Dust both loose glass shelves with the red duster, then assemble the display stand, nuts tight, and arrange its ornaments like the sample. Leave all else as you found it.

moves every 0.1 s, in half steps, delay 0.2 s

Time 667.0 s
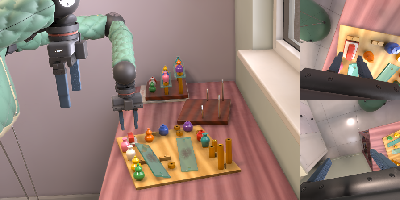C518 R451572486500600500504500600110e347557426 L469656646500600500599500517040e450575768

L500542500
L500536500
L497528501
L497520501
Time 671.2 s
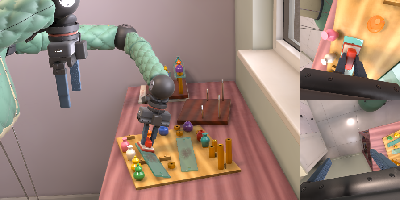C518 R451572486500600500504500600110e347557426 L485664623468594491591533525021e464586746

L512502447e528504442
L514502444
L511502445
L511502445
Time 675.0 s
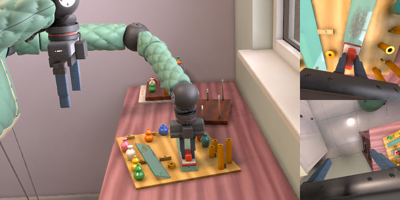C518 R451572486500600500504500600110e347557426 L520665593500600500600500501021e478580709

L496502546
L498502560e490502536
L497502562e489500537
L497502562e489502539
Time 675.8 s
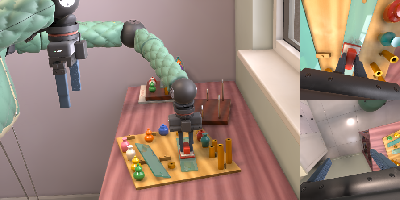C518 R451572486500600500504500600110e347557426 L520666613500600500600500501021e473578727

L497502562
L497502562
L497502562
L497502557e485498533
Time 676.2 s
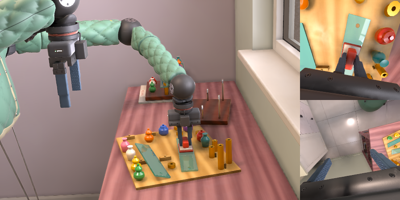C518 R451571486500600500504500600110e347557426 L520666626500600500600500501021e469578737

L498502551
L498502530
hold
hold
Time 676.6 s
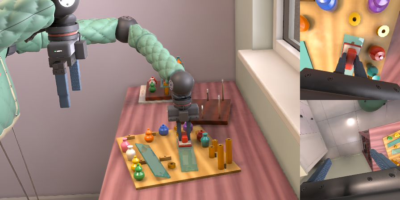C518 R451571486500600500504500600110e347557426 L520666635500600500600500501021e466576745

L499474502
L494446503500498500500
L467428507500494500500
L434436513500490500500e486472527
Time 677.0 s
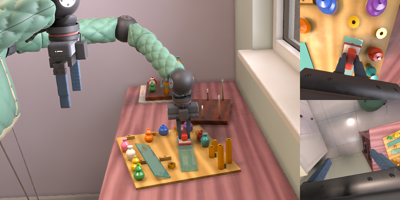C518 R451572486499600500504500600110e347557426 L520661636500600500600500502021e465574746

L411456519500490500500e481478537
Re506490501 L399478521500492500500e476490537
L390490524499492502500e473500542
L389486523499492502500e474498536
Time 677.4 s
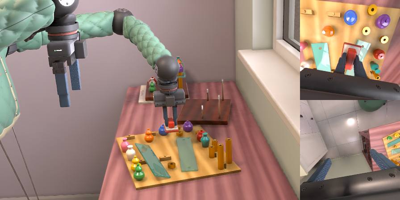C518 R450572486500600500504500600110e347558426 L503652639501600500600499508021e460569755

Re506494501 L388492525499492502500e472504537
L394492521500492500500e478502529
L406520521502492501500e483518525
L426542516e490532511
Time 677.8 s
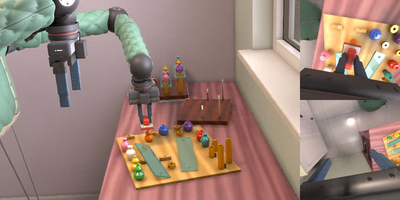C518 R451572486500600500504500600110e347557426 L477650644501600500599499515021e453569765

L456568511499498502500e495542504
L482574504e503540495
L497560501
L499534502
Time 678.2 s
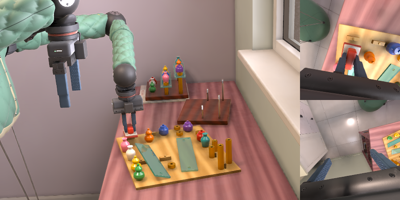C518 R451572486500600500504500600110e347557426 L469663646500600500599500517021e452575767

L499512502
hold
hold
hold
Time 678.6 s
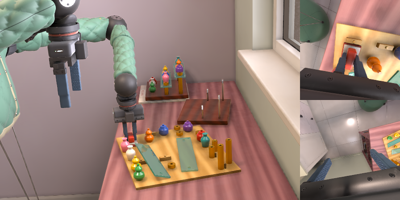C518 R451571486500600500504500600110e347557426 L470667646500600500599500517021e452578766

L499500502500500500521
hold
hold
hold
L497492501
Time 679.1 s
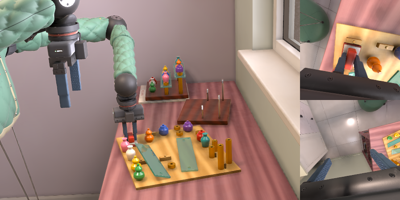C518 R451572486500600500504500600110e347557426 L470668646500600500599500517041e452578766

L497470501500498500500
L502446505500494500507
L519440524497484496500
L538450545496472495507
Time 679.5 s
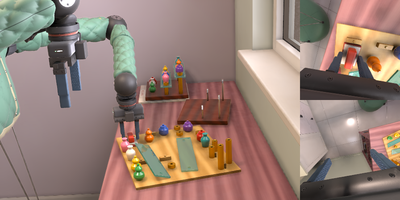C518 R451572486500600500504500600110e347557426 L470664646500600500598500518049e451576767

L558468566496466495500e461484545
L571482580495464497506e457484548
L575488585496464495500
L575490585496464495507
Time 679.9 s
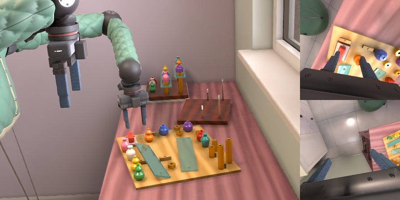C518 R451571486500600500504500600110e347557426 L479655656503600498593498537062e443571777

L575486582496464495500
L575488585496464495506
L573488581496466495500e472498524
L573488581496466495507e481492515
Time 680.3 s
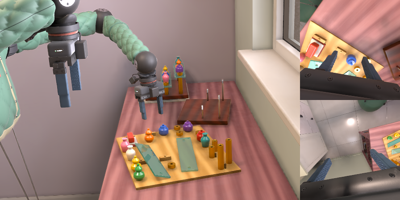C518 R451571486500600500504500600110e347558426 L496653674507600495579498561075e433571786

L574488584497464494500
L574492584497464494506
L577486586496464495500
L575488585496464495507e496498503
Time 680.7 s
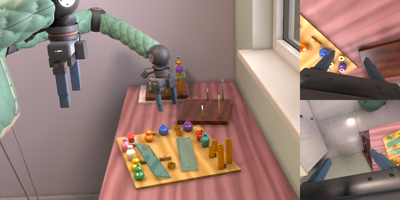C518 R451572486500600500504500600110e347557426 L512651691511599495561497579088e427570791

L575490580497464494500
L579492578497464494505
L584502569496468495500
L589508554496472495500e538510470
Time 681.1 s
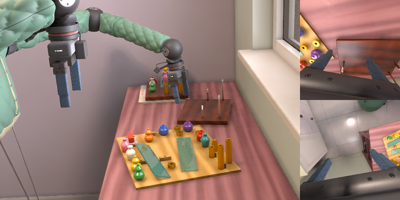C518 R451571486500600500504500600110e347557426 L529649708516599495537499593100e426570792

L598518538499482497500e554508456
L599524522
L599532509501500498500
L604532500
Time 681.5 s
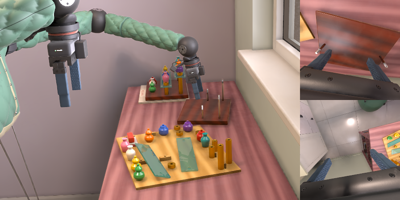C518 R451572486500600500504500600110e347558426 L549653719518598496521500598100e435572785

L599538496e579530415
L593536495e576528411
L577528495e565528419
L551522497e543526439
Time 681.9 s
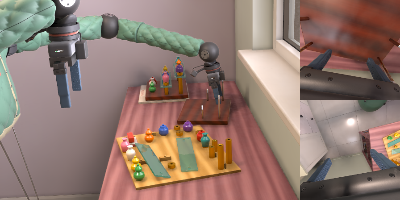C518 R451571486500600500504500600110e347557426 L574661719518598496521501598100e449577769

L526506498
L504500500
hold
hold
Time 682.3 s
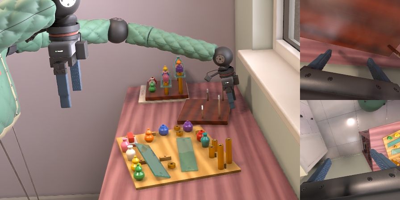C518 R451572486500600500504500600110e347557426 L581664719518598496521500598100e454580763

hold
hold
hold
L500498500
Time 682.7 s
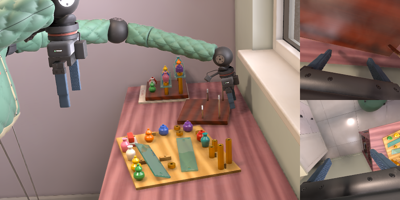C518 R451572486500600500504500600110e347557426 L581664719519598496521500598100e454580763

hold
L497498501
hold
hold
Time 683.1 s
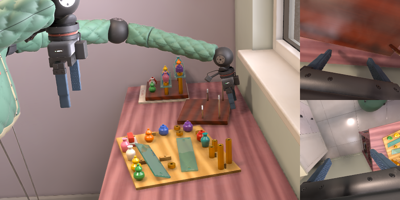C518 R451572486500600500504500600110e347557426 L581665718519598496521500598100e454580763

L498512504
L496528503
L494532503
L491524504
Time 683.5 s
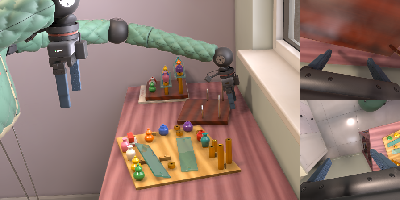C518 R451572486500600500504500600110e347557426 L581667719519598496521500598100e454582762

L486512506
L482504504
L485500503
L487500502
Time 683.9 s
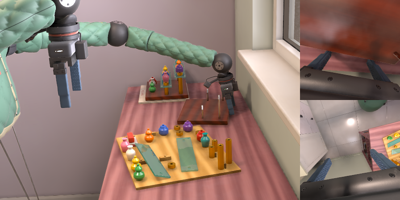C518 R451572486500600500504500600110e347557426 L579671719519598496522500598100e453583764

hold
hold
L479502505499496502500
L467502507499492502500
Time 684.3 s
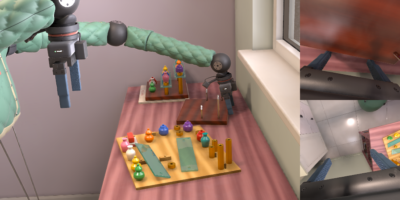C518 R451572486500600500504500600110e347557426 L579671719520598496522500598100e452583764

L458504512501490503500e492498511
L453504512500488504500
L454506510499488502500
L456506511498488504500
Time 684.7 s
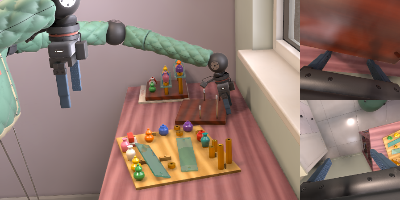C518 R451572485500600500504500600110e346557426 L575671720520598497518500598100e449581769

L467506507499490506500
hold
hold
L488506505
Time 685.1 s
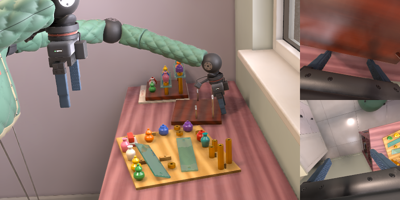C518 R451571486500600500504500600110e347557426 L569670721521598498513500599100e446581772

hold
L491506504499498502500
L494504503
L498502504
L503490504
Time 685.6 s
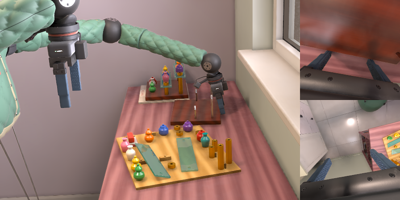C518 R451572486500600500504500600110e347557426 L569671721520598498512500599100e446581772

L504462502
L499438488499498502494e515478488
L492436460501500503500e522474480
L486450427500500504488e530482468
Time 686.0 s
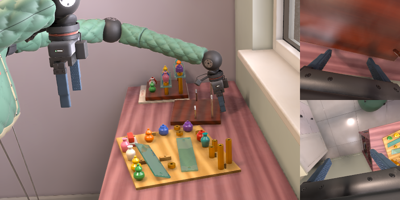C518 R451572486499600500504500600110e347557426 L570664720519598498511500599100e446578772

L482468405500500504500e535492459
L482480391500500504495e538498452
L482484391500500504500e545500444
L479486390501500507494e545502440
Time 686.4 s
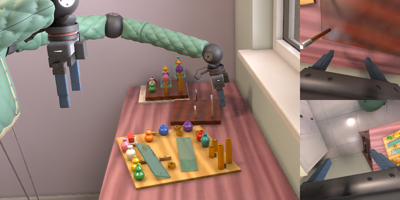C518 R451572485500600500504500600110e347557426 L566656698516599498511500599083e451574767

L481482393e542500441
L480484392500500504494e541500438
L480484392500500504500e541502435
L483482394500500504494e541502431
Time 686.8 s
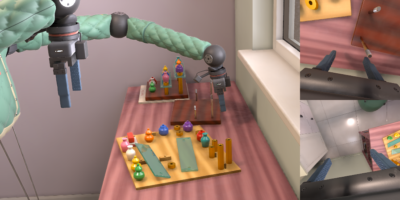C518 R451572486500600500504500600110e347557426 L563654677512599499511500599071e459573756

L483484394500500504500e540502428
L481484391500500504495e540502424
L481484393500500504500e540504419
L482482391500500504494e536502417
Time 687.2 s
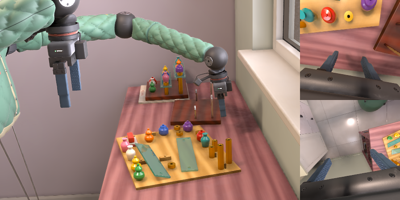C518 R451572486499600500504500600110e347557426 L559651654509600499511500599060e467572743

L480484392500500504500e536502413
L479484390500500504495
L481484391500500504500
L481482391500498504494e528506404
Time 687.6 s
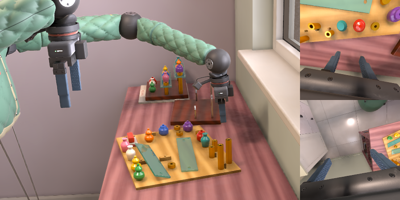C518 R451572486500600500504500600110e347557426 L555648627505600500511500599049e473571728

Re509492500 L481482393500498504500e527502401
L480482392500500504494e524504398
Re511500501 L481486393500500504500e521510396
L493484406e515510402
